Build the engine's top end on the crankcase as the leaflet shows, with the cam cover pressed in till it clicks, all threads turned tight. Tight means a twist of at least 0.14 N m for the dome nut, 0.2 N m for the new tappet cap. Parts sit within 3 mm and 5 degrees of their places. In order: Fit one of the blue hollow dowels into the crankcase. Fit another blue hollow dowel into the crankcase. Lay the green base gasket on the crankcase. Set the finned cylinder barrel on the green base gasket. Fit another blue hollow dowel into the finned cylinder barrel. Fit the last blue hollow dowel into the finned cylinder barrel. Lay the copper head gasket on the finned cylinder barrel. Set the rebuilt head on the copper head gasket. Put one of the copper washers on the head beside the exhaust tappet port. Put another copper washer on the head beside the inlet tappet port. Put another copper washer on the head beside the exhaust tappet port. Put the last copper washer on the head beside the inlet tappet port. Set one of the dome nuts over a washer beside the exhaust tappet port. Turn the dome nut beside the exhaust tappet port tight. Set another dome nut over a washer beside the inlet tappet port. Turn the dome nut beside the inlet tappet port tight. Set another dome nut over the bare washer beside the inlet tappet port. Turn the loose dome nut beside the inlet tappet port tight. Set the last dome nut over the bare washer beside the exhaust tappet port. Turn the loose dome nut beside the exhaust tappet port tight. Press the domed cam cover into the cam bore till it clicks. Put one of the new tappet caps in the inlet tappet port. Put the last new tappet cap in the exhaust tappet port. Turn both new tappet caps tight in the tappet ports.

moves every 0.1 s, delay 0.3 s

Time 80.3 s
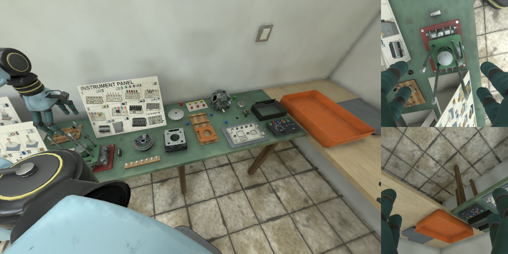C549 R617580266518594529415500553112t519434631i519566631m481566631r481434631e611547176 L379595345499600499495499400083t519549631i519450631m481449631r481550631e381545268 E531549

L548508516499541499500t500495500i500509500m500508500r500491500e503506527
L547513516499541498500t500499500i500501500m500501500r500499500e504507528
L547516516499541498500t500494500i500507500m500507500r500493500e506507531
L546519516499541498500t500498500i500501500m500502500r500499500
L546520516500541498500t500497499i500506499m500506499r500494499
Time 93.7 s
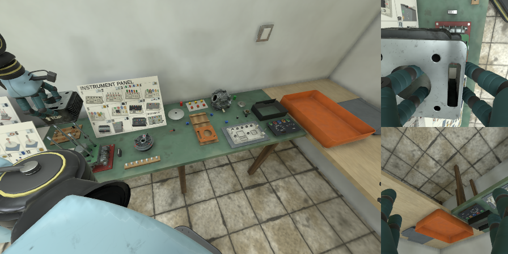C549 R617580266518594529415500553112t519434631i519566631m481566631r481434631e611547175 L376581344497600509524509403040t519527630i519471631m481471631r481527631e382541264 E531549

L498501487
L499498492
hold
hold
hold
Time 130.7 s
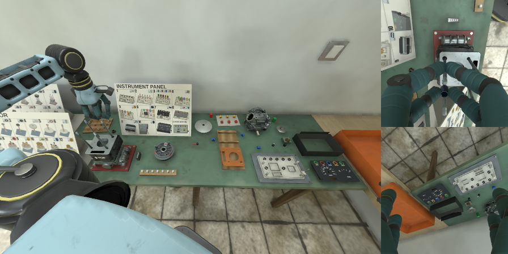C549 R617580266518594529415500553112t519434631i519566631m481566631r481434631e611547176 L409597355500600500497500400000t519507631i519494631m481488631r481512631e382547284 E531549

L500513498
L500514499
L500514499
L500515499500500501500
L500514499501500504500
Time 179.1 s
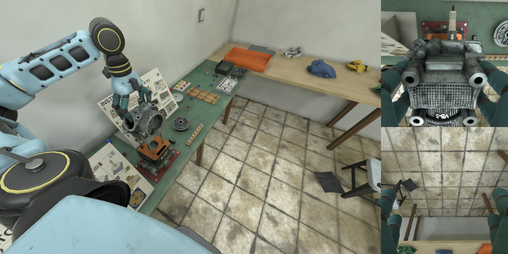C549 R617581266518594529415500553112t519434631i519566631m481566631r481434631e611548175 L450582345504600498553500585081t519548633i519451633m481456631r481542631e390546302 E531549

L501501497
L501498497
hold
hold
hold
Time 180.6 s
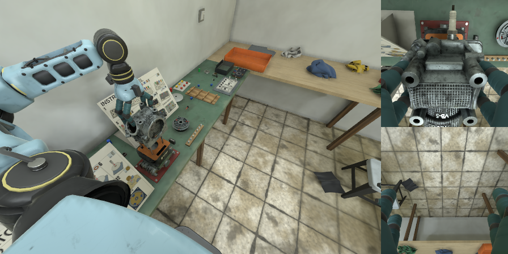C549 R617581266518594529415500553112t519434631i519566631m481566631r481434631e611548175 L451588345504600497553500585081t519548633i519451633m481456631r481542631e389546300 E531549

L501530497
L501527497
L501520497
L500514497
L500508497
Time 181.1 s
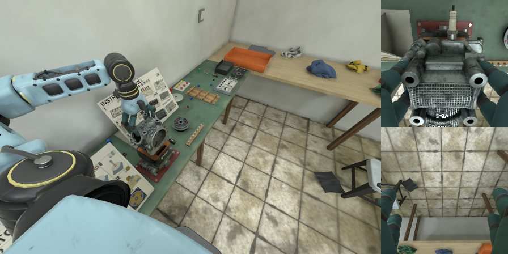C549 R617581266518594529415500553112t519434631i519566631m481566631r481434631e611548175 L450602345504600497553500585081t519548633i519451633m481456631r481542631e388546299 E531549

L501505498
L501502498
L501501498
hold
hold
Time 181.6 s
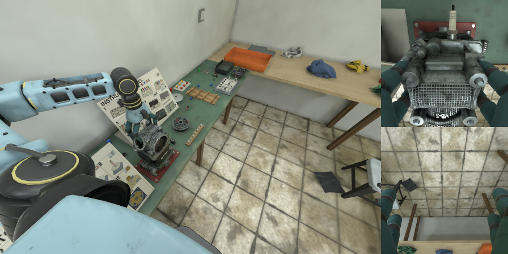C549 R617581266518594529415500553112t519434631i519566631m481566631r481434631e611548175 L450611345504600497553500585081t519548633i519451633m481456631r481542631e389546300 E531549

hold
L500501498501500498500
hold
L500500497
hold
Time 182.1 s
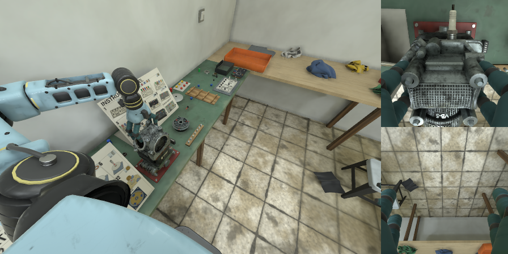C549 R617581266518594529415500553112t519434631i519566631m481566631r481434631e611548175 L450611346504600497553501585081t519548633i519451633m481456631r481542631e389546301 E531549

L500501498
hold
L500501497
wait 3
L501500498
hold
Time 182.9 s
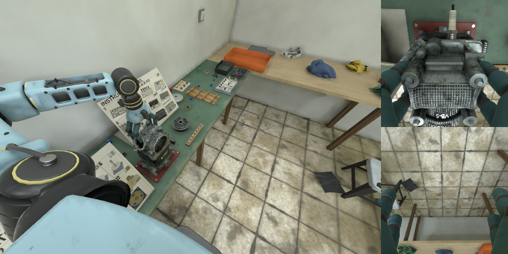C549 R617581266518594529415500553112t519434631i519566631m481566631r481434631e611548175 L450611346504600497553500585081t519548633i519451633m481457631r481542631e389546300 E531549

L500501498
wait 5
L501501499
hold
L500501498
hold
L499500497
hold
hold
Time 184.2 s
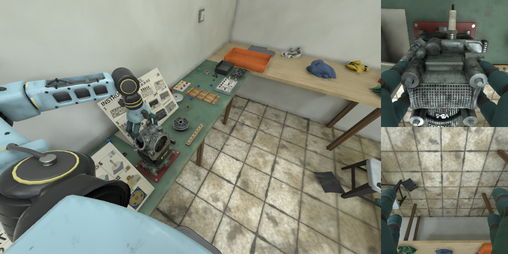C549 R617581266518594529415500553112t519434631i519566631m481566631r481434631e611547176 L451611346504600497553500585081t519548633i519451633m481456631r481542631e389546301 E531549

L499501498
L500501499
hold
L500501498
L501501497
hold
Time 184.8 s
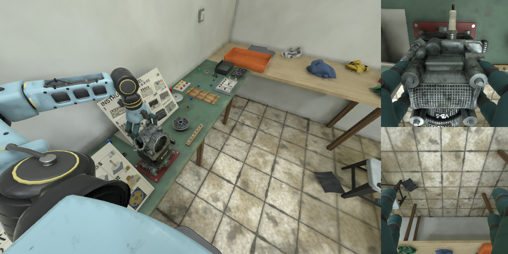C549 R617581266518594529415500553112t519434631i519566631m481566631r481434631e611548175 L450611346504600497553500585081t519548633i519451633m481456631r481542631e388546300 E531549

L500501497
hold
L499501498
hold
L500501498
L501501498
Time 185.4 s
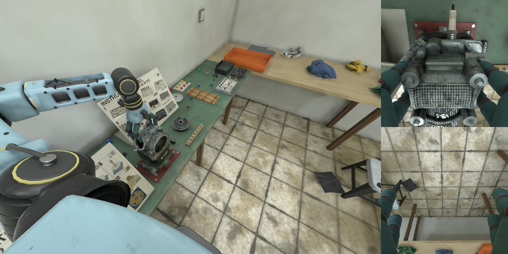C549 R617581266518594529415500553112t519434631i519566631m481566631r481434631e611548175 L450611346504600497553500585081t519548633i519451633m481457631r481542631e388546300 E531549

hold
L502501498
L501501498
hold
L500501498
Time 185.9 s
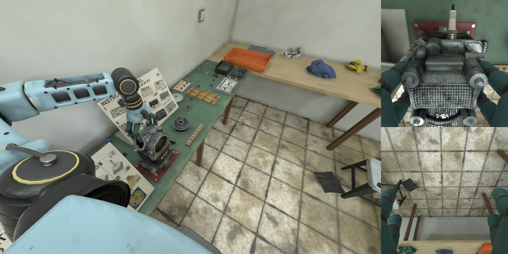C549 R617581266518594529415500553112t519434631i519566631m481566631r481434631e611548175 L451611346504600497553500585081t519548633i519451633m481456631r481542631e389546300 E531549

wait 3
L501501499
L501501499500499497500
hold
hold
L501497498
L500497497
L500497496
L499497496
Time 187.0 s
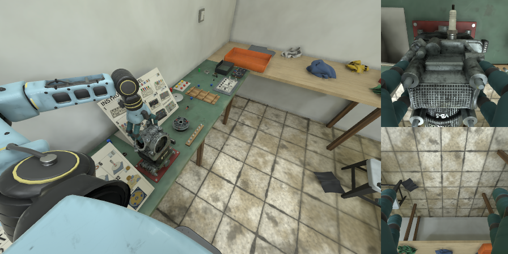C549 R617581266518594529415500553112t519434631i519566631m481566631r481434631e611547175 L451612346505600497553500585080t519548633i519451633m481456631r481542631e389546300 E531549

L499497496
hold
L500497498
L500497499
L500497500
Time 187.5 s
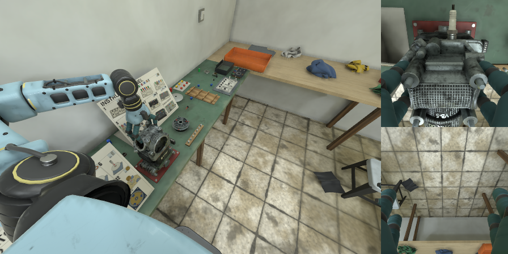C549 R617581266518594529415500553112t519434631i519566631m481566631r481434631e611548175 L450612345505600497553499585081t519548633i519451633m481457631r481542631e388546299 E531549

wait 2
L501497498
hold
L501497497
L502497496
hold
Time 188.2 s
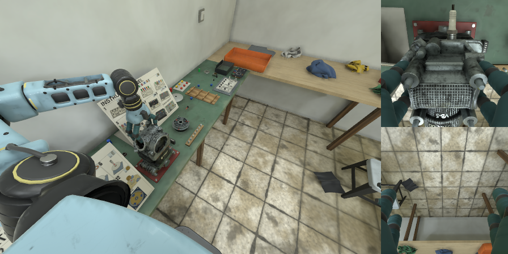C549 R617581266518594529415500553112t519434631i519566631m481566631r481434631e611548175 L450612346505600497552500585080t519548633i519451633m481457631r481542631e388546300 E531549

L501497496
hold
L500497497
L499497497
L498497498
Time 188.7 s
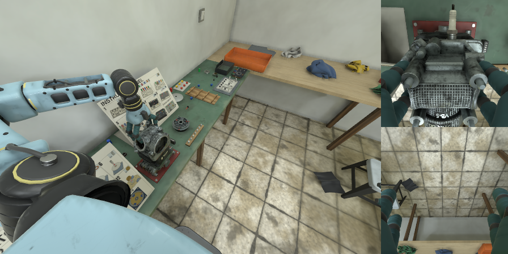C549 R617581266518594529415500553112t519434631i519566631m481566631r481434631e611548175 L451612345505600497553500585081t519548633i519451633m481457631r481542631e389546299 E531549

L499497498
L500497498
L501497498
L502497498
L503497498
hold
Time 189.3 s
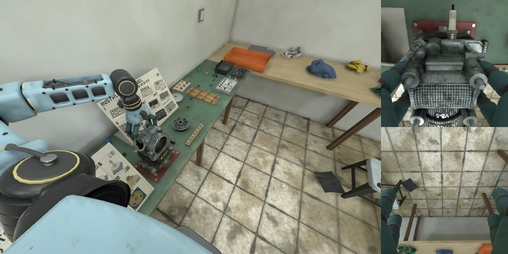C549 R617581266518594529415500553112t519434631i519566631m481566631r481434631e611548175 L450612345505600497553500585080t519548633i519451633m481457631r481542631e388546299 E531549

hold
L502497498
L501497498
hold
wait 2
L501501498501500500500t500471498i500548492m500548486r500453485
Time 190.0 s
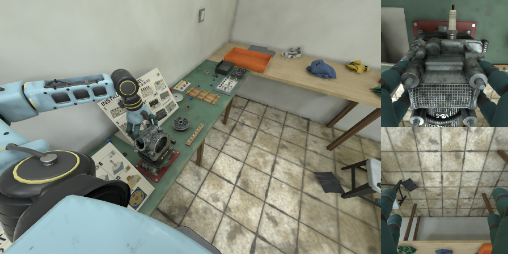C549 R617581266518594529415500553112t519434631i519566631m481566631r481434631e611548175 L451612346505600497553500585081t519548633i519451633m481457631r481542631e389546300 E531549

Lt500490501i500517501m500517499r500483499
Lt500501500i500499500m500499500r500501500
Lt500503500i500497500m500497500r500503500
Lt500505500i500495501m500495500r500504500
Lt499512500i500488500m500484500r500518500
Lt499514498i500485498m500483499r500520499
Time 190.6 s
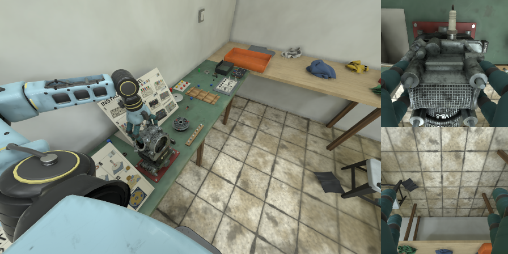C549 R617581266518594529415500553112t519434631i519566631m481566631r481434631e611548176 L450612346504600498553499585084t519550633i519449633m481454631r481544631e389546300 E531549

Lt499513497i500484496m500489499r500513499
Lt500502498i500489496m500497499r500504499
L500497499t500497500i500500499m500501500r500499500
L499494499i500508500
L500488499t500497500r500499500
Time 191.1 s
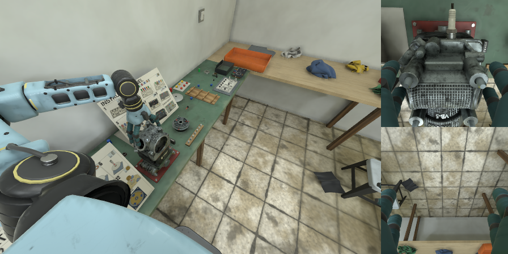C549 R617581266518594529415500553112t519434631i519566631m481566631r481434631e611547175 L451613346505600498553499585112t518564631i519435632m481439631r481562631e388546300 E531549

L500481498
L500473498
L500468498
L500470499
L499477499
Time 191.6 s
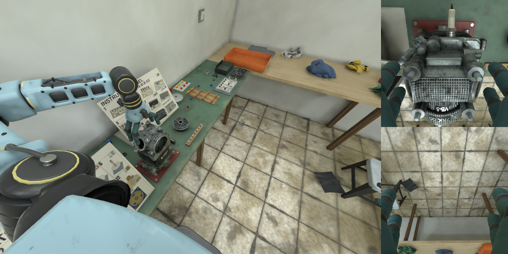C549 R617581266518594529415500553112t519434631i519566631m481566631r481434631e611547175 L451609346505600498553499585105t518560631i519439631m481440631r481560631e388545299 E531549

L499487499
hold
hold
hold
hold
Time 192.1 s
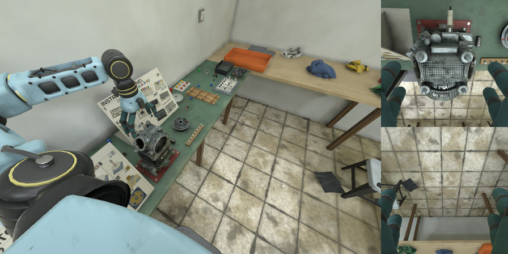C549 R617581266518594529415500553112t519434631i519566631m481566631r481434631e611547176 L451598345505600498553499585104t518560631i519440631m481440631r481560631e388545299 E531549

hold
L499500500
L499500501
hold
L499500500
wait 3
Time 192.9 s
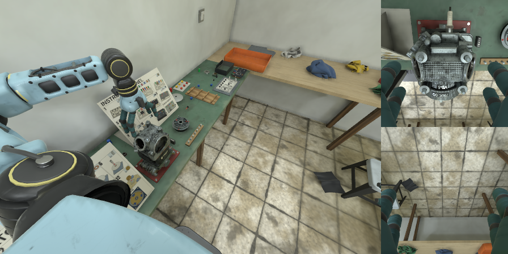C549 R617581266518594529415500553112t519434631i519566631m481566631r481434631e611547176 L450598346505600498553499585104t518560631i519440631m481440631r481560631e388545299 E531549

Lt500502500i500498500m500498500r500502500
Lt500504500i500496500m500496500r500504500
Lt500505500i500495500m500495500r500505500
Lt500504500i500496500m500496500r500504500
hold
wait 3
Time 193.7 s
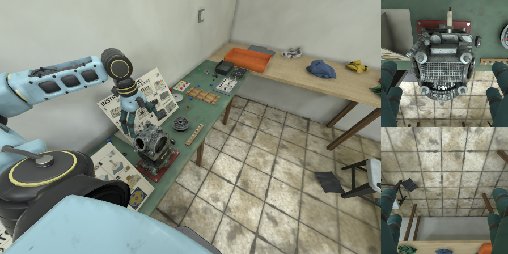C549 R617581266518594529415500553112t519434631i519566631m481566631r481434631e611547176 L450598346505600498553499585112t518566631i519434631m481434631r481566631e388545299 E531549

L498499499500497500500t500488500i500512500m500511500r500488500
L496498499499493500500t500487500i500513500m500513500r500487500
L493497500499486500500t500488500i500512500m500512500r500488500e498503497
L490496501499479501500t500488500i500511500m500511500r500489500e498502496
L487495502499472501500t500488495i500512497m500511498r500488497
L485495502498466501500t500488491i500512493m500512494r500488493
L483494502498462502500t500484484i500513487m500512488r500487487
L481494503498459502500t500485484i500516483m500517482r500484483
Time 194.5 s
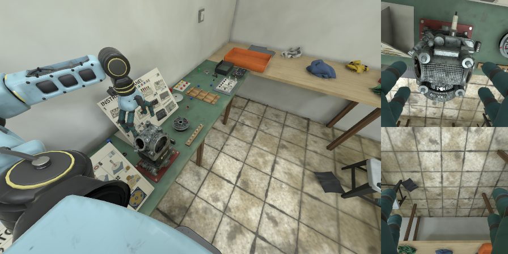C549 R617581266518594529415500553112t519434631i519566631m481566631r481434631e611547176 L448597346505600498539500592088t519551631i519447631m481447631r481552631e387545298 E531549

L481494503498459502500t500488488i500514486m500514485r500486486
L480494503498459502500t500491492i500511489m500511488r500489489
L480495502498459502500t500492496i500509493m500509493r500491493
L480496502499458502500t500492498i500508496m500508496r500492496
L481497502499458502500t500495499i500508498m500508498r500493498
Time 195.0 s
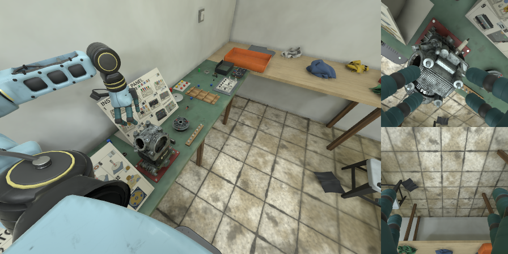C549 R617581266518594529415500553112t519434631i519566631m481566631r481434631e611547176 L441594348504600498482503598043t519528613i519469616m481468616r481531616e386543294 E531549

L480498503499458503500t500497500i500504499m500502499
L480499503499459503500t500498499i500503498m500503498r500497498e498499494
L480499502499459502500t500495497i500507496m500507496r500493496
L480499502499459502500t500500501i500501500m500502500r500499500
L480499502499459502500t500501501m500501501
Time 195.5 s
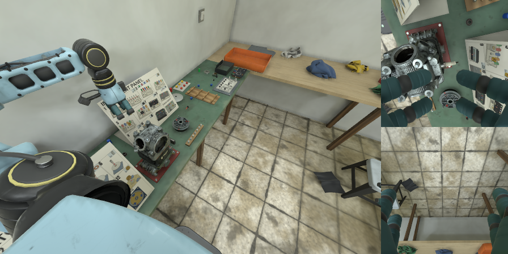C549 R617581266518594529415500553112t519434631i519566631m481566631r481434631e611547176 L431593350502600497422504562022t519519609i519480609m481479609r481520609e384540289 E531549

L480499502499459503500
L480499503500458503500
L481500503500458503500
L481499502500458502500
L480499502500459502500
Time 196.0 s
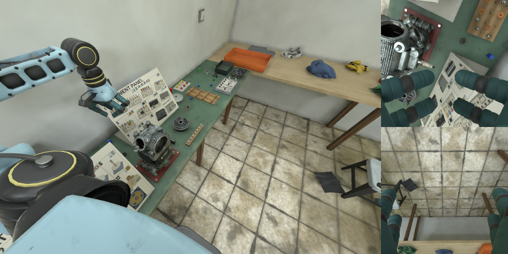C549 R617581266518594529415500553112t519434631i519566631m481566631r481434631e611547176 L423593351501600497400502509020t519518609i519482608m481482609r481518609e384539287 E531549

L480499502500459502500
L480499502500459503500e499500496
L480499502501459503500
L481499502501459503500
L481499502501458503500
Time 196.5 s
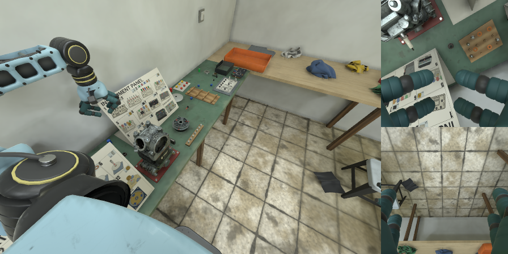C549 R617581266518594529415500553112t519434631i519566631m481566631r481434631e611547176 L414593353500600497419498442020t519518609i519482609m481482609r481518609e384537284 E531549

L481499502501458503500
L480499502501459503500
L480499503501459502500
L480499502502459502500
L481499502502459503500
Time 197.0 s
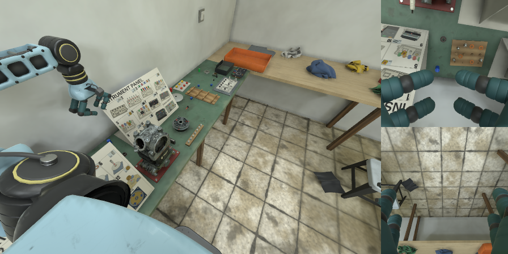C549 R617581266518594529415500553112t519434631i519566631m481566631r481434631e611547176 L406593354498600496464496407020t519518609i519482609m481482609r481518609e384536283 E531549

L482498502502461503500
L484498502501466502500
L487499501501472502500
L491499500501480502500
L493499500501486502500
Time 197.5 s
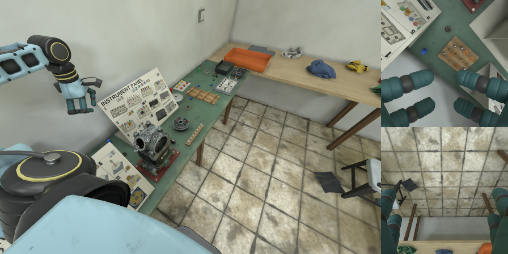C549 R617581266518594529415500553112t519434631i519566631m481566631r481434631e611547176 L397592356496600496527498404020t519518609i519482609m481482609r481518609e384534283 E531549

hold
hold
hold
B499499500
B492494499
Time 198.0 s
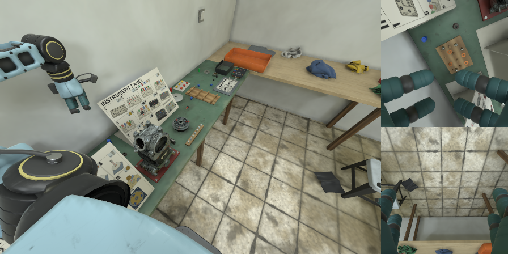C549 R617581266518594529415500553112t519434631i519566631m481566631r481434631e611547176 L393592357495600496555500417020t519518609i519482609m481482609r481518609e384533283 E531549

B480486497
B469478495
B465475494
B469478495
B481486497
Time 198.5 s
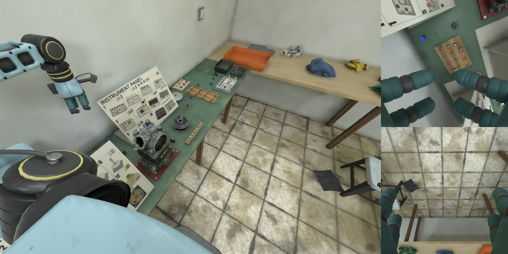C549 R617581265518594528415500553112t519434631i519566631m481566631r481434631e611548172 L393593356495600495555499417020t519518609i519482609m481482609r481518609e385533280 E531549

hold
hold
hold
hold
hold
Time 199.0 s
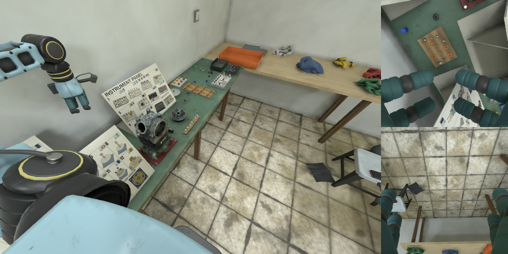C548 R617581267518594530415499553112t519434631i519566631m481566631r481434631e611547179 L393591358495600497555501417020t519518609i519482609m481482609r481518609e384533287 E531549

hold
hold
hold
hold
hold
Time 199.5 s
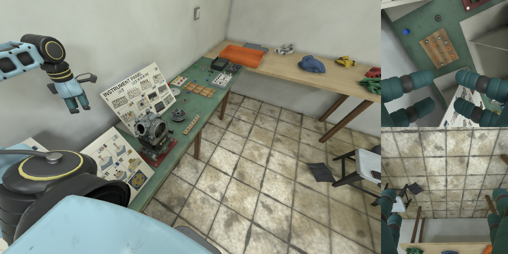C548 R617581266518594529415500553112t519434631i519566631m481566631r481434631e611548176 L393592357495600497555500417020t519518609i519482609m481482609r481518609e384533284 E531549

hold
hold
L499504497
L498512497
L496524495
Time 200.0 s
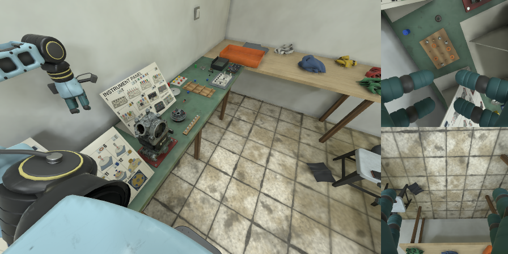C549 R617581266518594529415500553112t519434631i519566631m481566631r481434631e611547175 L393592357495600496555500417020t519518609i519482609m481482609r481518609e384533283 E531549

L493534492
L491546489
L489556486
L488564485
L487568484
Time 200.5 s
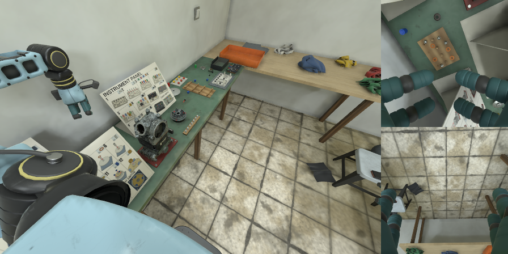C549 R617581266518594529415500553112t519434631i519566631m481566631r481434631e611547176 L392600355495600496555500417020t519518609i519482609m481482609r481518609e384533282 E531549

L487570484
L487570484501500500500
L487568484
L488565485
L489556487
